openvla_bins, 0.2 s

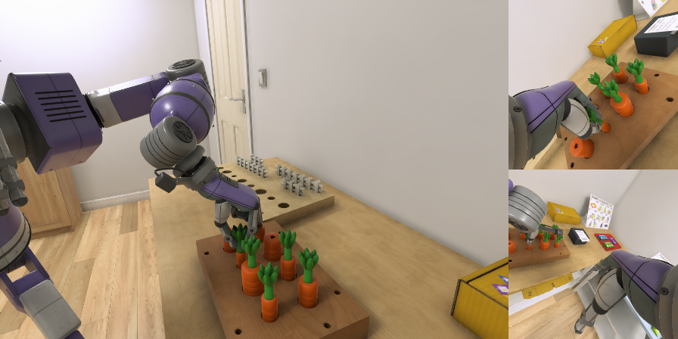R -308 23 321, 5 95 32, 84 13 -53, 96, tips 15 -12 123, 21 106 124, 4 106 125, -13 107 122. L -25 135 512, 5 94 35, -99 10 -11, 4, tips 16 -34 124, 25 -53 126, 7 -53 125, -10 -43 56. Base. Camera 391, -5 -94 -32

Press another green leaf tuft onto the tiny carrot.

128 128 128 128 128 128 255 128 128 128 128 128 128 128 128 128 128 128 128 128 128 128 128 128 128 0 128 128 128 128 128 128 128 128 128 128 128 128 128 128 128
